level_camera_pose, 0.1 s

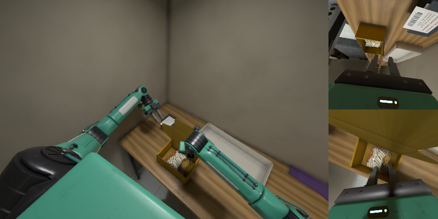R 125 643 346, 0 95 30, 99 5 -14, 30. L -31 614 567, 55 71 -44, 64 -1 77, 30. Base. Camera 842, 0 68 73, 100 0 0
R531661337500595530599505486030 L492654392555571456564499577030 B500500500

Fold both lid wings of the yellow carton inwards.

R541652332484594531598510520030 L492653392
